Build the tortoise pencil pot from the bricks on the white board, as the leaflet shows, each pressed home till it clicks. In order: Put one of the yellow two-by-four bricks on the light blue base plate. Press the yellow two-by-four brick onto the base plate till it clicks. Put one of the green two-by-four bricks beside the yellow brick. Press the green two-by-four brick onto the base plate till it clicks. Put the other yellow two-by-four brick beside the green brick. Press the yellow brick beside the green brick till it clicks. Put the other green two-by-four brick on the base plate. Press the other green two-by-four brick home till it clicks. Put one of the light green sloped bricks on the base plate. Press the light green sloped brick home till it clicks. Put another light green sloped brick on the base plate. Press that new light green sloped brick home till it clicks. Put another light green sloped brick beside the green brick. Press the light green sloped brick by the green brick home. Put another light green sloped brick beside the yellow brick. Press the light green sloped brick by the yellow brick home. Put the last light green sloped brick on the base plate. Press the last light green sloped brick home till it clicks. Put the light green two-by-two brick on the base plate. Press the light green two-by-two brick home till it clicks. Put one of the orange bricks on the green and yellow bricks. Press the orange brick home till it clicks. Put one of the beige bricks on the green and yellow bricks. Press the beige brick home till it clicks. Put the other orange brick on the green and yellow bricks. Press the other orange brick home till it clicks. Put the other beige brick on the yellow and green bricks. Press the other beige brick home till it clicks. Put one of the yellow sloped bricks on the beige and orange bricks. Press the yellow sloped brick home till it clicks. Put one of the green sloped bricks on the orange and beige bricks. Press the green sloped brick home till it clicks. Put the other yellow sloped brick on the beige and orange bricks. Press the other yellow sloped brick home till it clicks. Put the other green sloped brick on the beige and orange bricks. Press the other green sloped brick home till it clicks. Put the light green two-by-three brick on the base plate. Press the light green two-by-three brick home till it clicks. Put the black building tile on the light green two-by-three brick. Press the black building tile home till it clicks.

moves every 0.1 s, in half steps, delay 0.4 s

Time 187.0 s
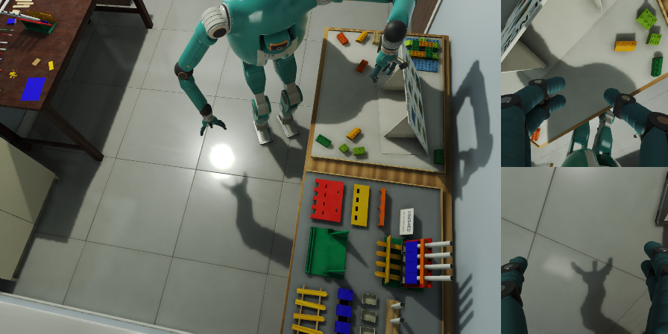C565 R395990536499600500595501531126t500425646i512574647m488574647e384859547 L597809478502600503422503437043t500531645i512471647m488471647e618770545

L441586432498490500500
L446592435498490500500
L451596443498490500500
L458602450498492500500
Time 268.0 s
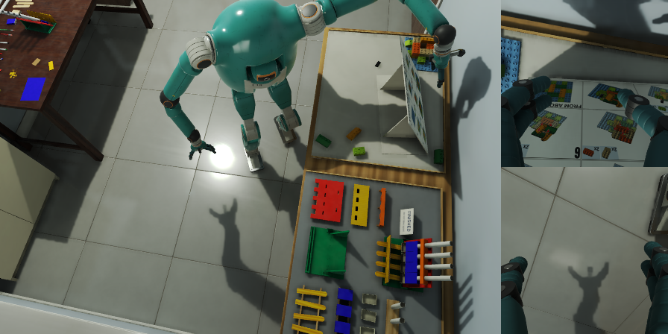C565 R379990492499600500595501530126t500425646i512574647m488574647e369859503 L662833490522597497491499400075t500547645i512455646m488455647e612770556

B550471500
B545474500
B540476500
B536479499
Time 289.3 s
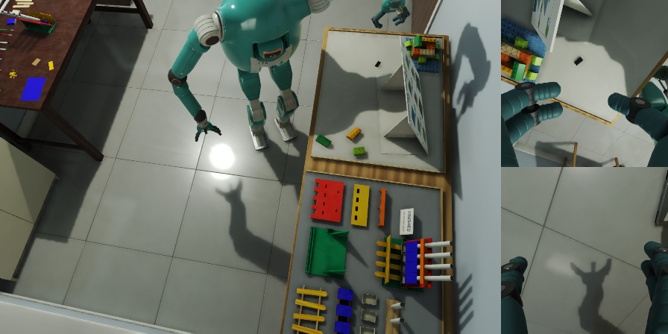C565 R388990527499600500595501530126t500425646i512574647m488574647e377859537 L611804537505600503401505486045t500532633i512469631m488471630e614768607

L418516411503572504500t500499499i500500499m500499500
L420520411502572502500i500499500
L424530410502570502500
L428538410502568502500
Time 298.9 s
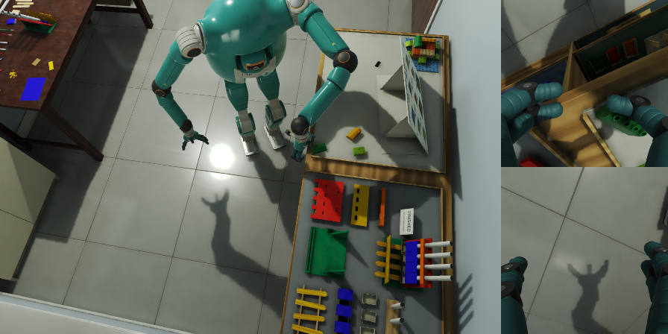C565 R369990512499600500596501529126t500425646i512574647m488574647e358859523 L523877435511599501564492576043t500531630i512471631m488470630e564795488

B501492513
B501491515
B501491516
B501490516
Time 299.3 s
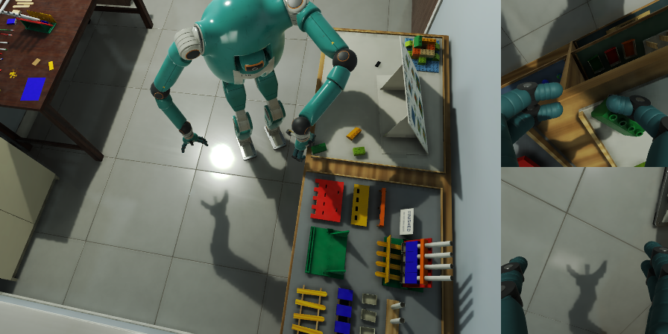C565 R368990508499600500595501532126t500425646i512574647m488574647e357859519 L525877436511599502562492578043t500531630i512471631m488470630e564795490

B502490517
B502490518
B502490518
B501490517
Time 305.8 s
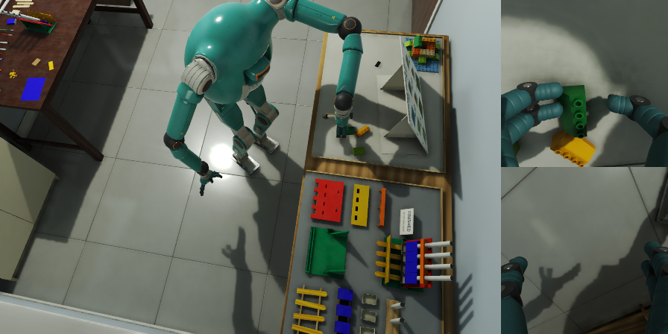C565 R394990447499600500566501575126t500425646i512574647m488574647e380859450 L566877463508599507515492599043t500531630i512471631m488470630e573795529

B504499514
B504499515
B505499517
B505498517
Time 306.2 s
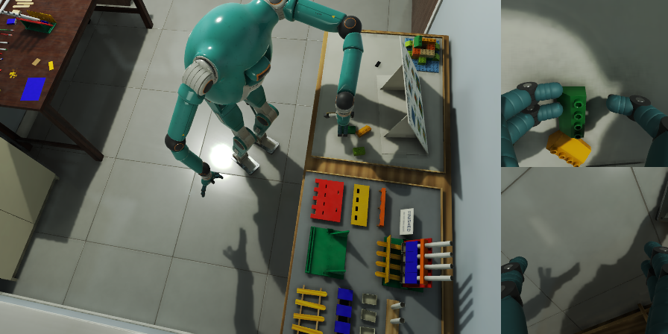C565 R396990445499600500564501577126t500425646i512574647m488574647e382859448 L568877465508599507513492599043t500531630i512471631m488470630e573795531

B504498517
B504498516
B504499515
B504499514
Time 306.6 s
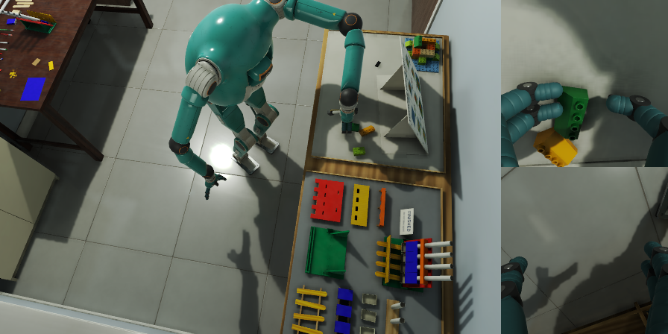C565 R402990441499600500561501580126t500425646i512574647m488574647e387859444 L572877469508599507508492599043t500531630i512471631m488470630e575795535

B503499512
B503499510
B502499507
B501500505
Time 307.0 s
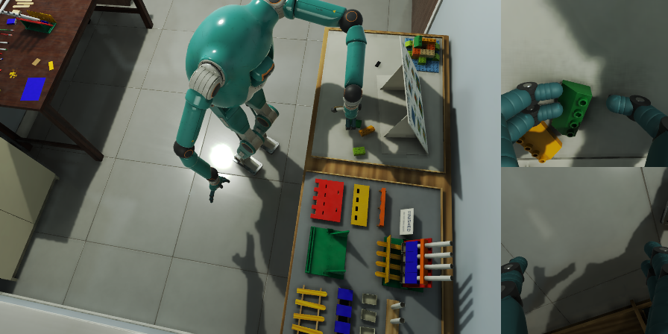C565 R407990437499600500557501582126t500425646i512574647m488574647e392859439 L576877473508599508503492600043t500531630i512471631m488470630e575795539

hold
B501500502
B502499505
B503499509
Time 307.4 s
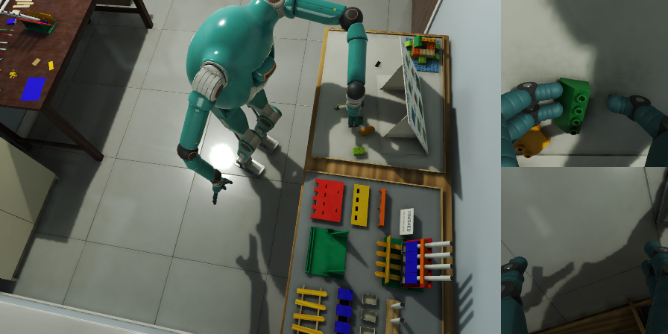C565 R411990434499600500554501584126t500425646i512574647m488574647e396859436 L579877475507599508500492600043t500531630i512471631m488470630e576795542

B503499513
B504499515
B504499515
B504499514
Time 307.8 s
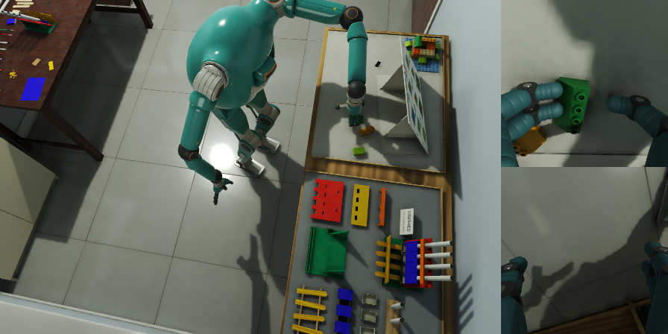C565 R412990434499600500553501585126t500425646i512574647m488574647e397859435 L580877477507599508499492600043t500531630i512471631m488470630e576795543

B503499513
B503499510
B502499506
hold
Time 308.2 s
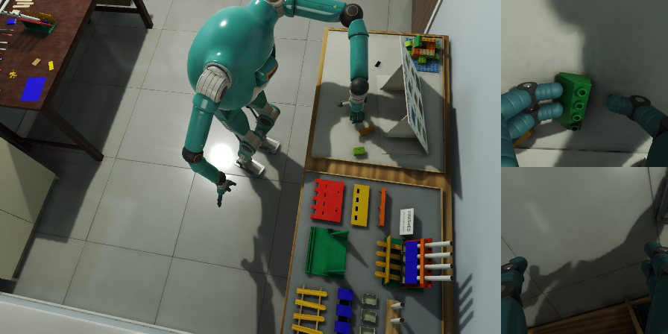C565 R418990431499600500550501587126t500425646i512574647m488574647e403859432 L583877481507599508495492600043t500531630i512471631m488470630e577795547

hold
hold
hold
hold
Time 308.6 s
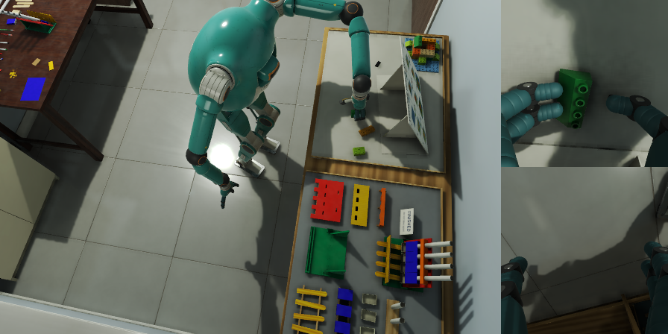C565 R422990429499600500547501588126t500425646i512574647m488574647e406859429 L586877483507599508492492599043t500531630i512471631m488470630e577795550

L500500502
L503500506500498500500 B499500497
L508500513500496500500 B499500493
L511500519500496500500 B498500489
L513500522500494500500 B497501486
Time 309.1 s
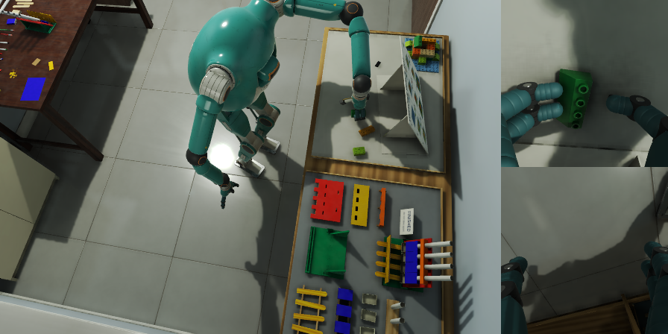C565 R422990429499600500547501588126t500425646i512574647m488574647e406859429 L585877483507599509492492599043t500531630i512471631m488470630e577795550

L514500528500494500500 B497501483
L517500534500492500500 B496501480
L521500535500490500500 B496500479
L519500534500492500500 B496500479
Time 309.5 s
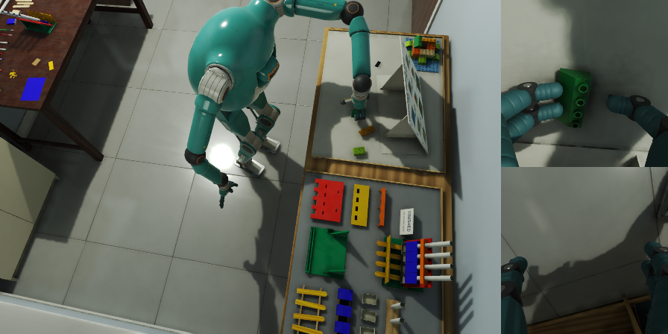C565 R419990430499600500549501587126t500425646i512574647m488574647e404859430 L586877484507599509492492599043t500531630i512471631m488470630e578794550

L519500534500492500500 B496501479
L519500534500492500500 B496501479
L517500532500492500500 B496501481
L514500524500494500500 B497500484
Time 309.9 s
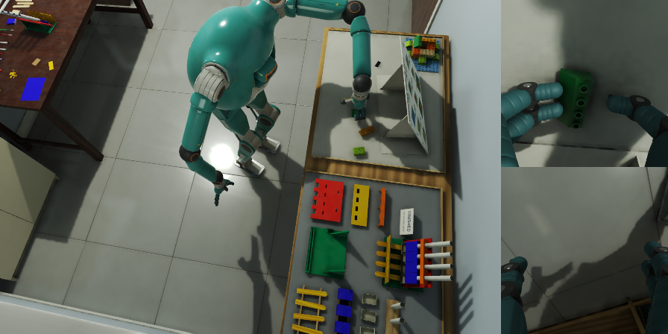C565 R412990433499600500554501584126t500425646i512574647m488574647e397859434 L586877484507599508491492599043t500531630i512471631m488470630e579794550

L511500519500496500500 B498500488
L508500513500496500500 B499500491
L505500507 B499501495
L503500504
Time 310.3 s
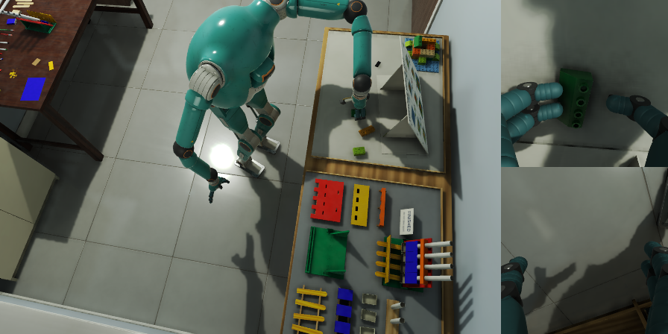C565 R405990437499600500559501581126t500425646i512574647m488574647e390859439 L586877484507599508492492599043t500531630i512471631m488470630e581793550

B500500499
L501500504
L503500504500498500500 B499500497
L505500507 B499500496
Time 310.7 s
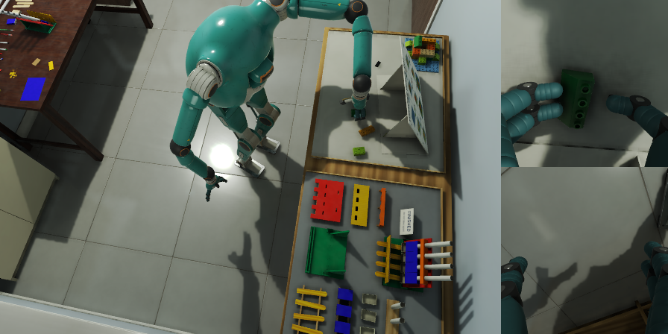C565 R402990439499600500561501579126t500425646i512574647m488574647e387859442 L586877484507599508492492599043t500531630i512471631m488470630e581793550

L503500510500498500500 B499500495
L505500509500498500500 B499500494
L508500511500496500500 B498500493
L508500513 B498500492
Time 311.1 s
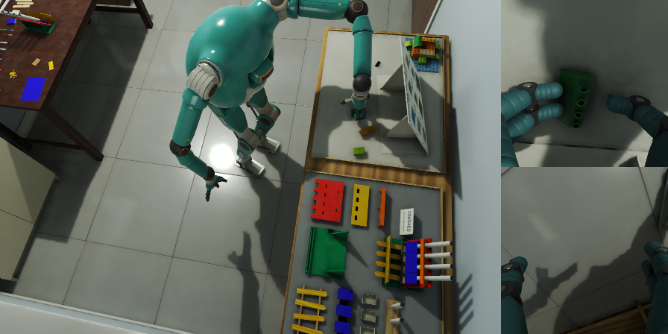C565 R402991439499600500561501579126t500425646i512574647m488574647e387859442 L586877484507599508492492599043t500531630i512471631m488470630e582793550

L506500515500496500500 B498501491
L509500517 B498501490
L511502519500496500500 B498500489
L511500519500494500500 B498500488
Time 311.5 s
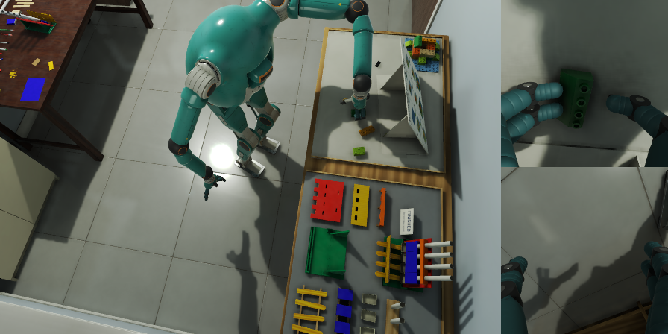C565 R400990440499600500563501578126t500425646i512574647m488574647e385859443 L586877484507599508491492599043t500531630i512471631m488470630e582792550

L511500519502494500500 B498500487
L513500522500494500500 B498501487
L514502524500494502500 B497501486
L514500524500494500500 B497500486
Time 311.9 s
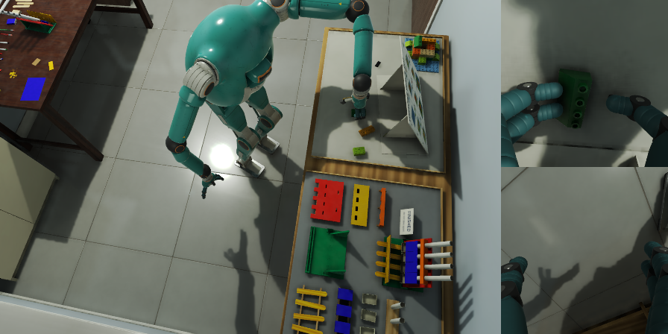C565 R396990443499600500565501576126t500425646i512574647m488574647e382859446 L586877484507599508492493599043t500531630i512471631m488470630e582792550

L514500524500494500500 B497500485
L514500524500494500500 B497500484
L516500526500494500500 B497501484
L514500528500494500500 B497501484
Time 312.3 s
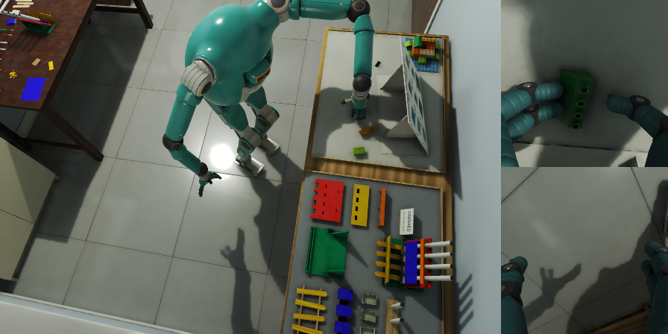C565 R392990446499600500568501573126t500425646i512574647m488574647e378859450 L586877484506599508491492599043t500531630i512471631m488470630e583792550

L517500530500492500500 B497501483
L516500528500492500500 B497500482
L516500528500492500500e503488522 B496500482
L514500528500494500500 B496501482
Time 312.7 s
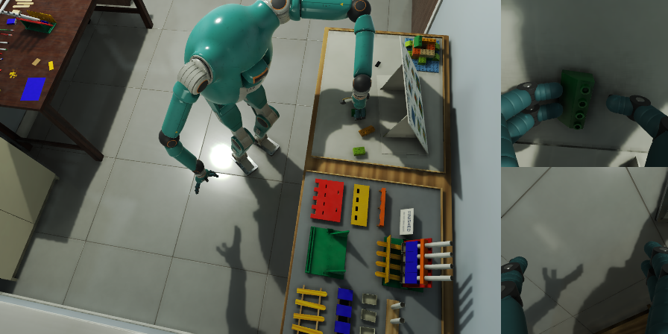C565 R387990450499600500571501570126t500425646i512574647m488574647e373859454 L586877484507599508491492599043t500531630i512471631m488470630e584791549

L517498530500494500500 B497501482
L519500532500492500500 B497501482
L517502530502492500500 B496500482
L517500530502492500500 B496500481
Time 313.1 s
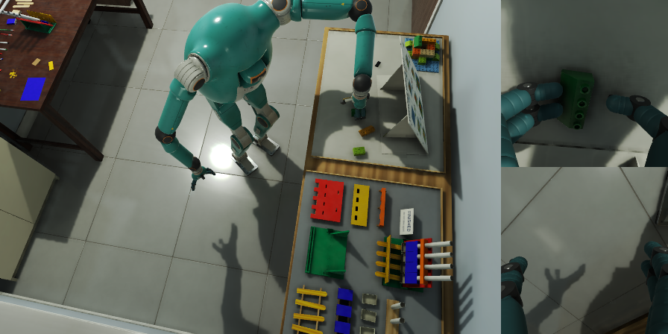C565 R382990454499600500575501566126t500425646i512574647m488574647e368859460 L586877484507599508491492599043t500531630i512471631m488470630e585790549

L515500530500492500500 B497501482
L517500530500494500500 B497501482
L519502530500494500500 B497501482
L516500528500492500500 B496500482
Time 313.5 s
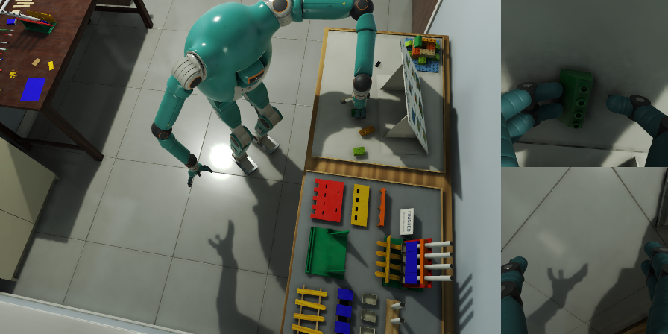C565 R377990459499600500578501562126t500425646i512574647m488574647e363859466 L586877485507599509491492599043t500531630i512471631m488470630e586788549

L514498528500492500500 B496500483
L514500526500494500500 B497500483
L516500526500494500500 B497501484
L516502526500494500500 B497501484
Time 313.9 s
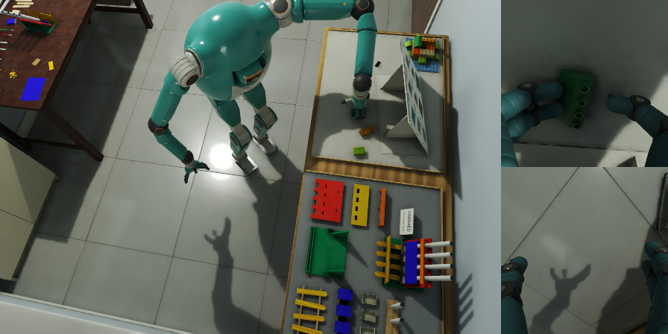C565 R372990465499600500582501558126t500425646i512574647m488574647e359859472 L586877485507599509491492599043t500531630i512471631m488470630e586787548

L514500526500494500500 B497501485
L512500525500494500500 B497500485
L513500522500494500500 B497500486
L511500521500494500500 B498500487
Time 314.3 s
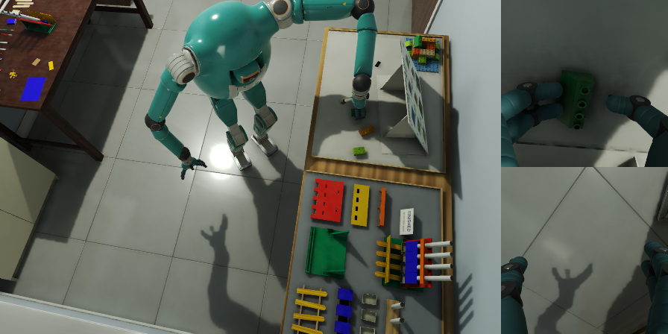C565 R368990470499600500584501554126t500425646i512574647m488574647e355859478 L586877485507599509491492599043t500531630i512471631m488470630e587787548

L511500521500494500500 B498501488
L511500519 B498501488
L511500519500496500500 B498500489
L511500517500496500500 B498500490
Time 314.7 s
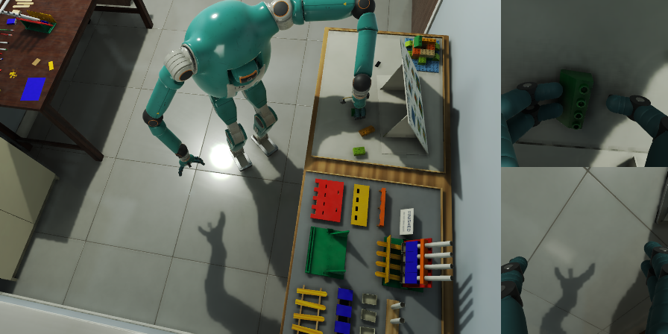C565 R364990475499600500587501550126t500425646i512574647m488574647e351859483 L586877485507599509491492599043t500531630i512471631m488470630e587786548

L508500513500496500500 B498500491
L506500513500496500500 B498500492
L506500513 B498500493
L506500511500498500500 B499501493
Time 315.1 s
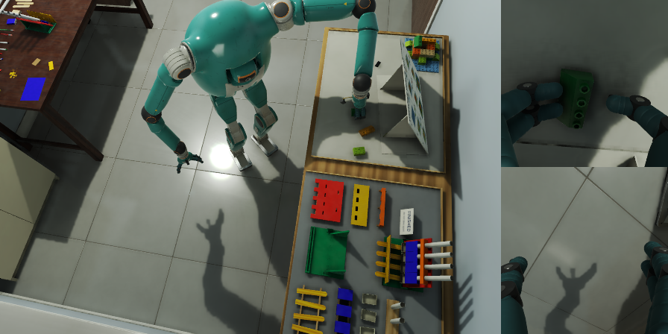C565 R362990478499600500588501547126t500425646i512574647m488574647e349859487 L586877485507599508491492599043t500531630i512471631m488470630e587785547

L505500507 B499501494
L505500505500498500500 B499500496
L503500506 B500500497
hold
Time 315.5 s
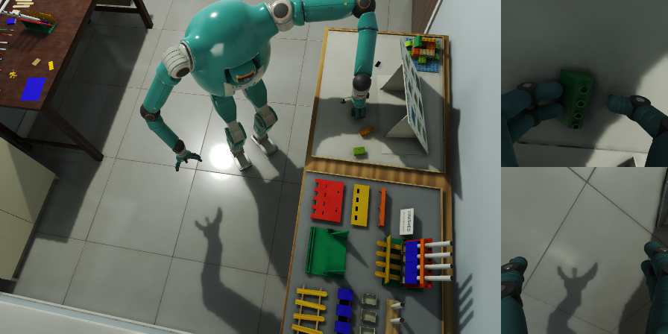C565 R360990481499600500590501544126t500425646i512574647m488574647e348859490 L586877485507599508491492599043t500531630i512471631m488470630e587784547

hold
L505502503500498502500 B499500498
L505500509 B498500495
L508498515500496500500 B498500491
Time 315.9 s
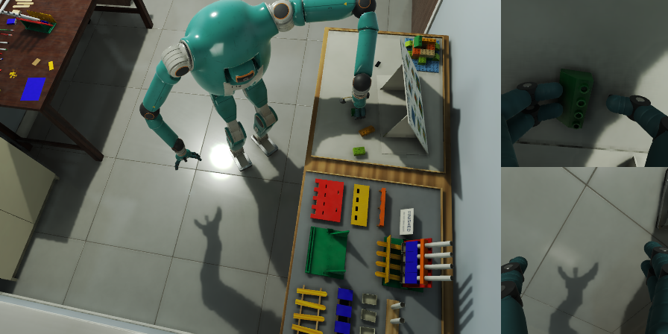C565 R359990483499600500590501543126t500425646i512574647m488574647e347859492 L586877485507599508491492599043t500531630i512471631m488470630e587784547

L511500523500494500500 B498500487
L514502526500492500500 B497501484
L517500532500492500500 B496501481
L517500534500492500500 B496501480
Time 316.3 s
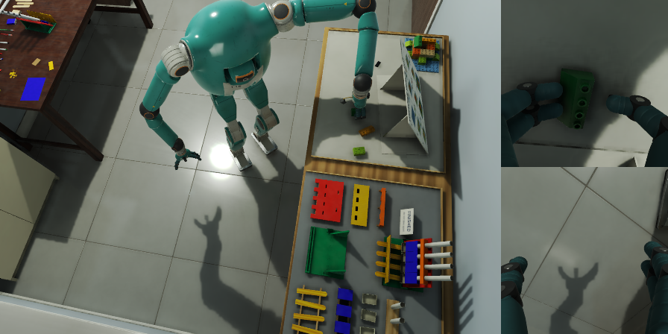C565 R358990484499600500591501542126t500425646i512574647m488574647e346859493 L586877485506599508491492599043t500531630i512471631m488470630e587784547

L517500534500492500500 B496500479
L519500532502492500500 B496500480
L517500530502492500500 B497501481
L516500526500494500500 B497501484
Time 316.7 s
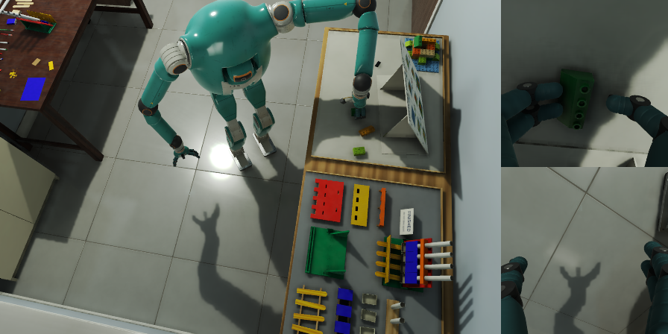C565 R356990489499600500592501538126t500425646i512574647m488574647e344859499 L586877486506599508490492599043t500531630i512471631m488470630e587783547

L513500520500496500500 B498500488
L508500513 B498500492
L501500506500498500500 B499500496
hold
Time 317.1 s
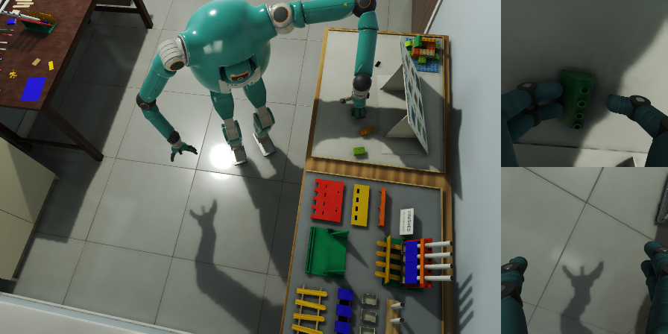C565 R352991496499600500595501533126t500425646i512574647m488574647e341859507 L586877486506599509490492599043t500531630i512471631m488470630e587781545

hold
hold
L493490493500480500500
L484482486500456500500
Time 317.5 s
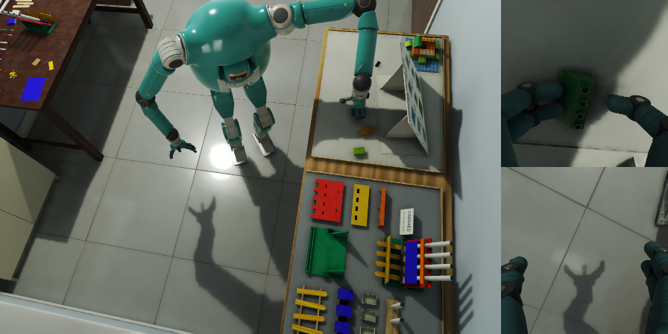C565 R350990500499600500595501530126t500425646i512574647m488574647e340859510 L586877486506599509491492599043t500531630i512471631m488470630e587780545

L477476479498434502500
L474474474498418502500
L474476474498408502500
L474480476500406502500
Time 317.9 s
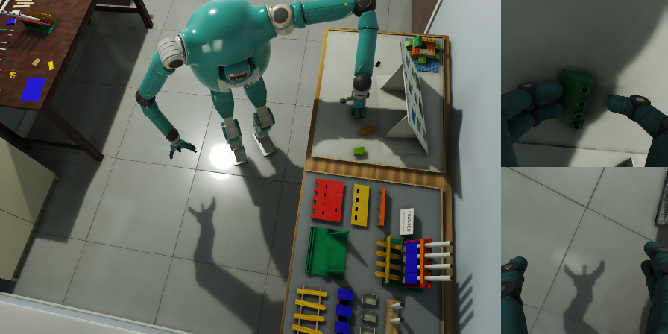C565 R350990499499600500595501530126t500425646i512574647m488574647e340859510 L585876485506599509485492599043t500531630i512471631m488470630e587780545

L476484477500406502500
L476486477498406500500e497494492
L479486479498404500500e497490496
L479488479498404500500e498490498
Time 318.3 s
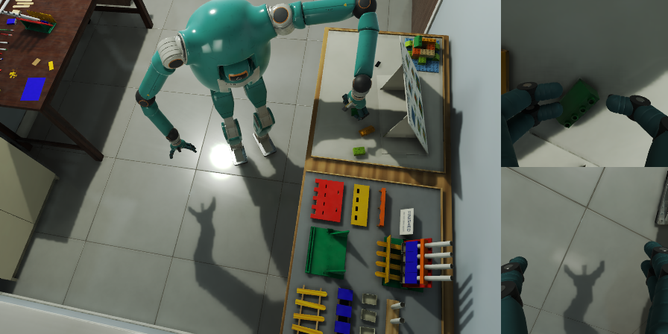C565 R350990499499600500595501530126t500425646i512574647m488574647e340859510 L580871480499600510434492575043t500531630i512471631m488470630e586780542

L479490481498404500500
L477490481498406500500
L479490481498406500500
L479492483498406500500
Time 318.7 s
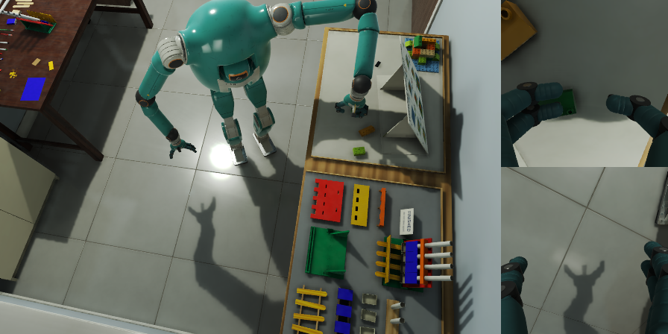C565 R350990499499600500595501530126t500425646i512574647m488574647e340859510 L575868475493600506401492515043t500531630i512471631m488470630e586779540

L479492481498406500500
L477494481500404500500
L477494481500404500500
L479494481500406500500e496494484
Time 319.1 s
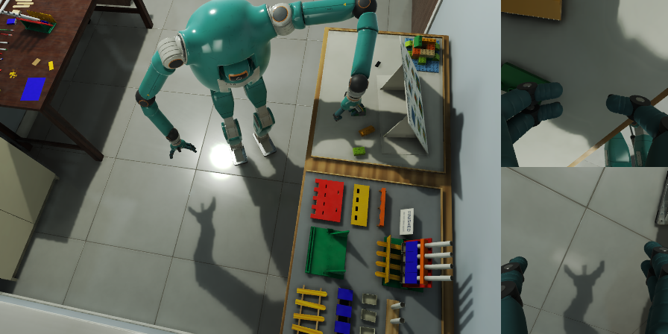C565 R350990499499600500595501530126t500425646i512574647m488574647e340859510 L570866471491600500415492448043t500531630i512471631m488470630e586778540

L479494481500406500500
L477496479500404500500
L477496479500404498500
L477496479500404498500
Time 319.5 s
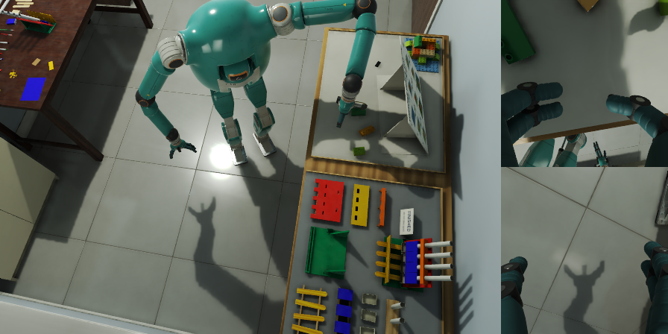C565 R350990499499600500595501530126t500425646i512574647m488574647e340859510 L565864467494600494469492405043t500531630i512471631m488470630e586779539

L477498479500406500500e492500463
L475498479500404500500e490502457
L476498477500404500500e487502453
L476502477500406500500
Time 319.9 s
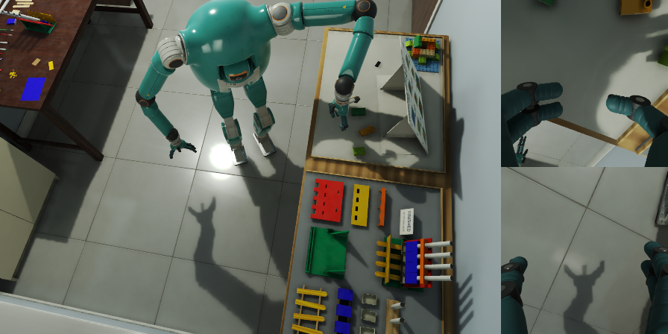C565 R350990499499600500595501530126t500425646i512574647m488574647e340859510 L561863463501600492537492407043t500531630i512471631m488470630e585778534

L474502476500406502500
L472504476502404502500
L472506474502404502500
L472510472500406500500e479508451
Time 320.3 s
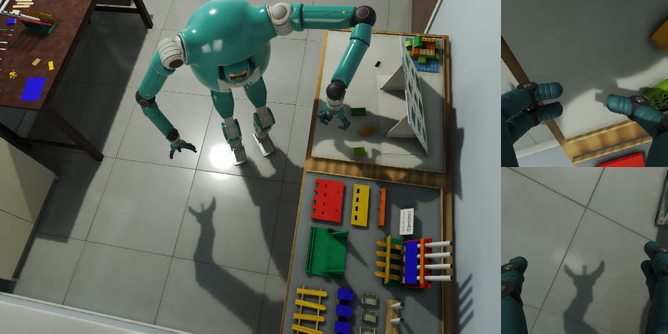C565 R351990500499600500595501530126t500425646i512574647m488574647e340859510 L556863458507600495588492453043t500531630i512471631m488470630e583779525

L472516474500414500500
L474520476500424500500
L484516484500448502500
L493510493500474500500
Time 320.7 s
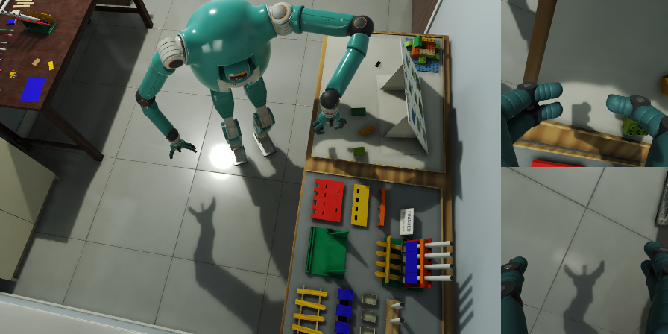C565 R350990499499600500595501530126t500425646i512574647m488574647e340859510 L550864453508600501598492521043t500531630i512471631m488470630e580781515

L491510497500488502500e492490489
L483514496501492504500e476450475
L491508495500490502500e458416464
L507498495498490498500e462420475
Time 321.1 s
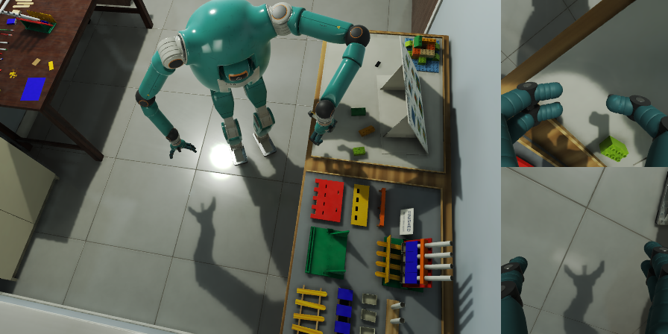C565 R350990499499600500595501530126t500425646i512574647m488574647e340859510 L545867448506600506573492568043t500531630i512471631m488470630e576784507

L510496499498494498500
L504498501500498498500
L502502502
hold
